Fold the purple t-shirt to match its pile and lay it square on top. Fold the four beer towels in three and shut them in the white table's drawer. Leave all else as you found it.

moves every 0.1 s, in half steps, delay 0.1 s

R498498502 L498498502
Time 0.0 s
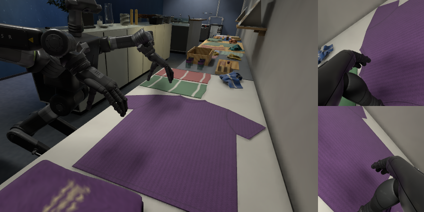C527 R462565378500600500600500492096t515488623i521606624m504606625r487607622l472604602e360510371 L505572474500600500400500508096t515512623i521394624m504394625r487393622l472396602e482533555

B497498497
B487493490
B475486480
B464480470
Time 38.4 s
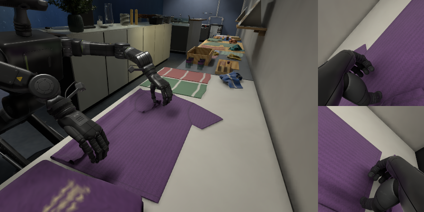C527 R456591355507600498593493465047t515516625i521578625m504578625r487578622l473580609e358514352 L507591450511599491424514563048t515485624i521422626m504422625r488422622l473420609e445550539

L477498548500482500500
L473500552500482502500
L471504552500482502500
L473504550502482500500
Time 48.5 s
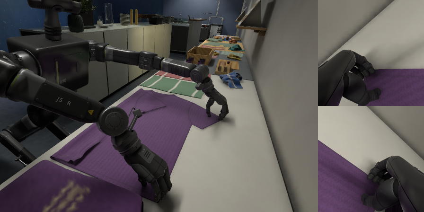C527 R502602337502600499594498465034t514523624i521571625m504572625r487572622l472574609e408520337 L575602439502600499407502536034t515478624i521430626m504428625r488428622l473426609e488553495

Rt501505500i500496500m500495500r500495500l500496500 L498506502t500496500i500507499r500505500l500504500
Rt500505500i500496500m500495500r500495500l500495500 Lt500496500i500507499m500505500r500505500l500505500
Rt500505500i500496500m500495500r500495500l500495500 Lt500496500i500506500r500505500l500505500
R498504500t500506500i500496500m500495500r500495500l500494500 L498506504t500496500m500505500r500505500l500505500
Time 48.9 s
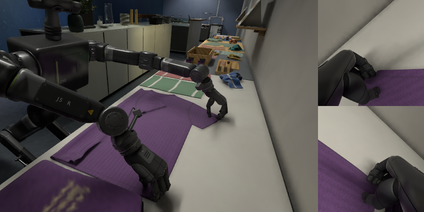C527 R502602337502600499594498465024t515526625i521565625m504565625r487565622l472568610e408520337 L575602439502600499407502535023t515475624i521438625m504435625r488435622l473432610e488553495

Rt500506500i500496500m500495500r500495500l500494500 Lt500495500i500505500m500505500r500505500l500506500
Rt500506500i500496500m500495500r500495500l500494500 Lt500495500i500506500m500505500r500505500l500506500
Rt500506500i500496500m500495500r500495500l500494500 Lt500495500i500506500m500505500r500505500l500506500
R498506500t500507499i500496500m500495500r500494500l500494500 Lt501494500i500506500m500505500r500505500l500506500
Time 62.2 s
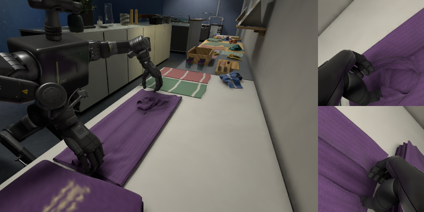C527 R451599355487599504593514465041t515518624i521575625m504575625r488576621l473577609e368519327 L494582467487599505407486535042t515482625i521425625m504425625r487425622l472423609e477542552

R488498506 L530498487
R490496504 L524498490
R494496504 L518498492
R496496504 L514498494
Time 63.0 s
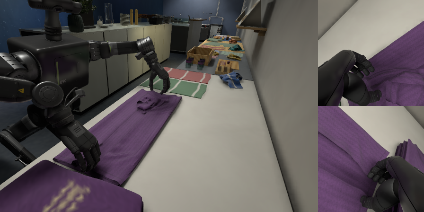C527 R448599356487599504593514465041t515518624i521575625m504575625r488576621l473577609e366521326 L503582463487599505407486535042t515482625i521425625m504425625r487425622l472423609e480543548

R500490504 L498508498502500502500
R500480504500500498500 L498520494502500504500
R500466506498500494500 L496532490502500506500
R498458506498500494500 L494542490502500508500e506510486
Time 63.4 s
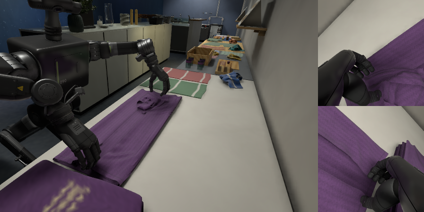C527 R448597356488599504593513465041t515518624i521575625m504575625r488576621l473577609e366520327 L503585462485599506408484535042t515482625i521425625m504425625r487425622l472423609e480544547

R498456508498500494500 L494546488504500508500
R500458506498500494500 L494544488504500508500
R500464506 L496536490502500506500
R500472506500500496500 L496526494502500504500
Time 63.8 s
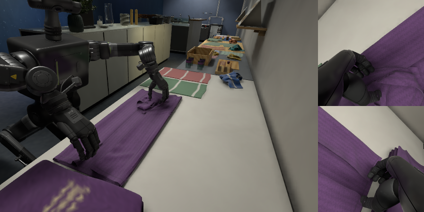C527 R448588358492600503593508465041t515518624i521575625m504575625r488576621l473577609e362519327 L502595459479597508409477534042t515482625i521425625m504425625r487425622l472423609e482547544

R498484504 L494514498
R498494502 L492502504500500502500
L486498508500500502500
L482498510
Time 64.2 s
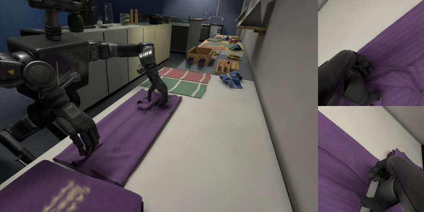C527 R449586358494600503593507465041t515518624i521575625m504575625r488576621l473577609e360519327 L500597459477597509409475534042t515482625i521425625m504425625r487425622l472423609e483548543

L478498512502500502500
L476496514502500504500
L474496514
L472498514500500504500
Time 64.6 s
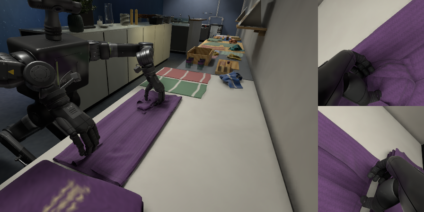C527 R449586358494600503593507465041t515518624i521575625m504575625r488576621l473577609e360519327 L496597461475596510410473534042t515482625i521425625m504425625r487425622l472423609e482548544

L472498514502500504500
L472498514502500504500
L472498514
L472498514500500504500
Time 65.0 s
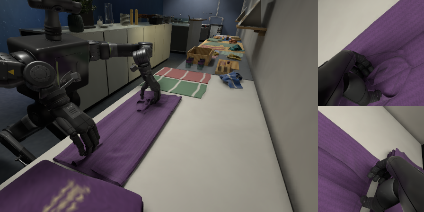C527 R449586358494600503593507465041t515518624i521575625m504575625r488576621l473577609e360519327 L490597464473596510410471534042t515482625i521425625m504425625r487425622l472423609e481548546

L472498514502500504500
L474498514502500504500
L474498514502500504500e496492510
L472498516502500504500
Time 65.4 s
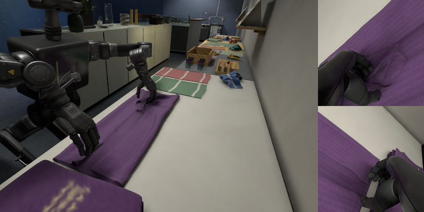C527 R449586358494600503593507465041t515518624i521575625m504575625r488576621l473577609e360519327 L484597466470595511411468533042t515482625i521425625m504425625r487425622l472423609e480549548

L472498516502500504500
L472498514
L472498514500500504500
L472498514502500504500
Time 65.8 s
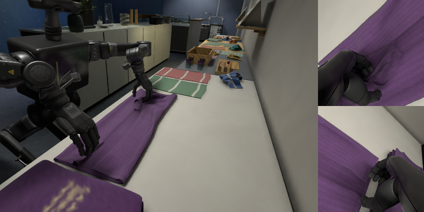C527 R449586358494600503593507465041t515518624i521575625m504575625r488576621l473577609e360519327 L479597469468594512412466533042t515482625i521425625m504425625r487425622l472423609e478548550

L472498514502500504500
L474498514502500504500
L474498516
L472498516502500504500
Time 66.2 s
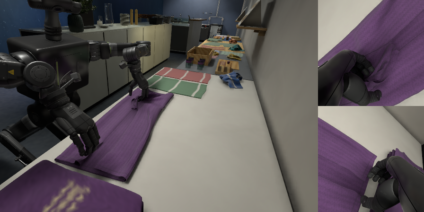C527 R449586358494600503593507465041t515518624i521575625m504575625r488576621l473577609e361519327 L473597472466593513413463532042t515482625i521425625m504425625r487425622l472423609e477548552

L472498514
L472498514500500504500
L476498512500500504500
L480498510
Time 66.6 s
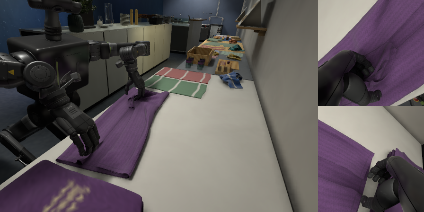C527 R449586358494600503593507465041t515518624i521575625m504575625r488576621l473577609e361519327 L467597474463592514414461532042t515482625i521425625m504425625r487425622l472423609e476548554

L484500508502500502500
L488500506
L494498504
hold
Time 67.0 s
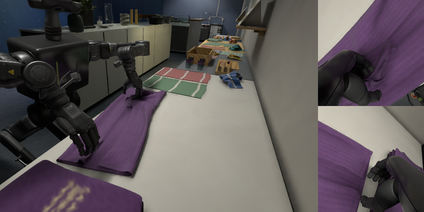C527 R449586358494600503593507465041t515518624i521575625m504575625r488576621l473577609e361519327 L465597475462591514414460532042t515482625i521425625m504425625r487425622l472423609e476548555

L498498502i500501500
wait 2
L502494500
L506488498
L510482496498500498500
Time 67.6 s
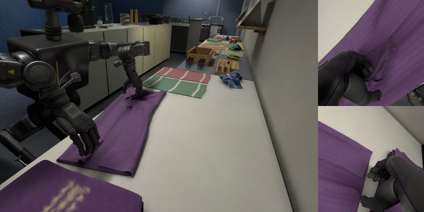C527 R449586358494600503593507465041t515518624i521575625m504575625r488576621l473577609e361519327 L465596475462591514414460532042t515482625i521425625m504425625r487425622l472423609e476548555

L514478496
L518472494498500496500
L522468492498502494500
L522466492496502492500e500480496
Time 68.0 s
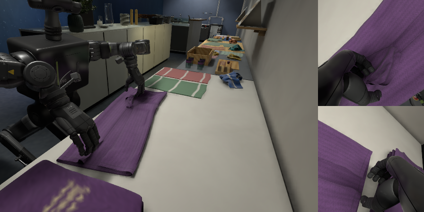C527 R449586358494600503593507465041t515518624i521575625m504575625r488576621l473577609e361519327 L469592474464592513413462533042t515482625i521425625m504425625r487425622l472423609e476546554

L522466492496500490500e500478498
L522466492496500488500
L522466492494500486500
L518470494494500486500
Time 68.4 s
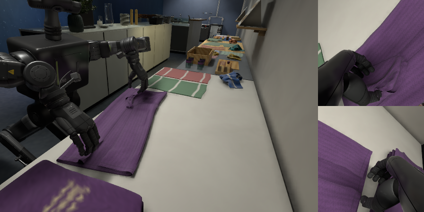C527 R449586358494600503593507465041t515518624i521575625m504575625r488576621l473577609e361519327 L474585472472595511411469534042t515482625i521425625m504425625r487425622l472423609e476542553

L514474496494500488500
L510480496496500490500
L508484498
L502492500498500496500
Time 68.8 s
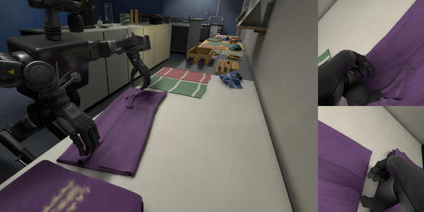C527 R449586358494600503593507465041t515518624i521575625m504575625r488576621l473577609e361519327 L477580471479597508409478535042t515482625i521425625m504425625r487425622l472423609e476540554

L500496500
hold
hold
hold
B499503498
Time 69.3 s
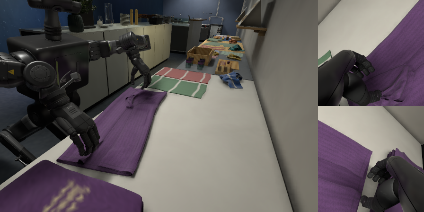C527 R449586358494600503593507465041t515518624i521575625m504575625r488576621l473577609e361519327 L478580471480598507409479535042t515482625i521425625m504425625r487425622l472423609e476540553

B495511492
B489523483
B485535475
L498498512 B481545468
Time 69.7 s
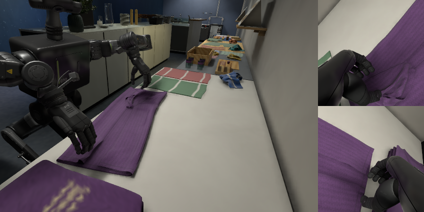C527 R444586362494600504592507461041t515518624i521575625m504575625r488576621l473577609e357519333 L477580473481598509410479538042t515482625i521425625m504425625r487425622l472423609e478540557

B478551464
B477555461
B476557459
B477555460
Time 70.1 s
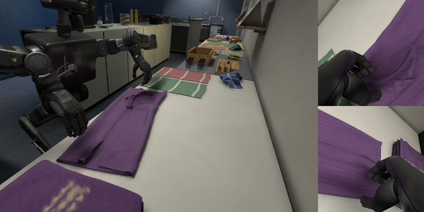C527 R432586381494600504587507451041t515518624i521575625m504575625r488576621l473577609e343518360 L478580488482598510415479548042t515482625i521425625m504425625r487425622l472423609e487540569

B479549464
B482542470
B486533476
B491521485
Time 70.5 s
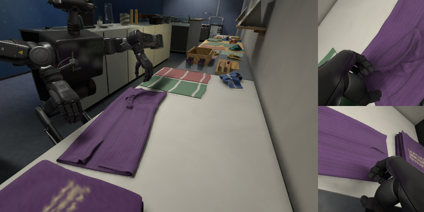C527 R423585398495600504582507442041t515518624i521575625m504575625r488576621l473577609e331519388 L479580500483598512420479557042t515482625i521425625m504425625r487425622l472423609e498540579

B496509493
hold
hold
hold
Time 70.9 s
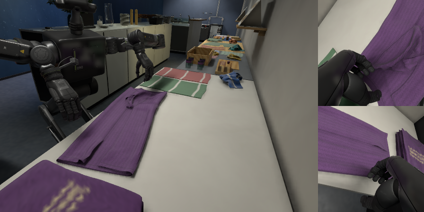C527 R421586400495600505580507441041t515518624i521575625m504575625r488576621l473577609e328519395 L480580501483598512422479558042t515482625i521425625m504425625r487425622l472423609e501540581

hold
hold
hold
hold
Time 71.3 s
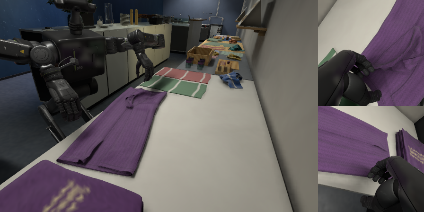C527 R421586401495600505580507441041t515518624i521575625m504575625r488576621l473577609e328519395 L480580501483598512422479558042t515482625i521425625m504425625r487425622l472423609e501540581

hold
L492498494498498496500t500494500i500505500m500505500r500505500l500505500
L486498488494496494500
L478500480492492490500t500498500i500501500m500501500
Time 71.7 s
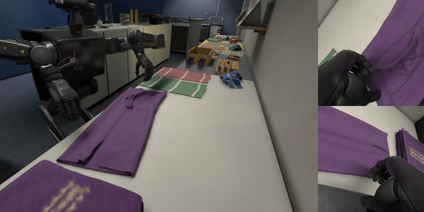C527 R421586401495600505580507441041t515518624i521575625m504575625r488576621l473577609e328519395 L479580500485598511421481558037t515479625i521428625m504427625r487427622l472425609e501540581

L472504474492490488500t501492498i500504499m500502499
L467508465490488484500t500499500i500501500m500501500
L465514461490488484500m500502500
L465518463490490486500e505484416
